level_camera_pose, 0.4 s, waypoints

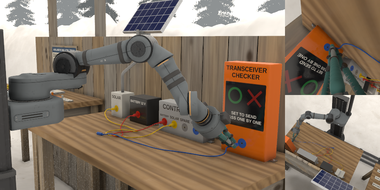R 334 390 1240, 62 61 49, -48 79 -38, 9. Base. Camera 452, 0 16 99, 100 0 0
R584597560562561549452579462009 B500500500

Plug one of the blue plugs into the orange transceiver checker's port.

R584597561562561549452579462000 B500501500
